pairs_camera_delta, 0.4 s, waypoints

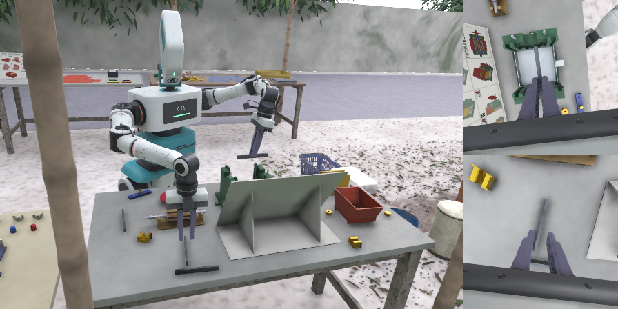R -151 270 1118, -6 92 38, 97 -4 25, 25. L 91 -5 1427, -24 92 32, -29 -38 88, 7. Base. Camera 748, 5 -93 -37

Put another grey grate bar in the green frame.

R: position x=+0 y=-1 z=+0 rotation rx=+0.0 ry=+0.1 rz=+0.0 | L: position x=-11 y=+32 z=-7 rotation rx=-0.7 ry=-0.3 rz=+0.5 grip=-7 | base forward=+0 left=+0 turn_left=+0.0
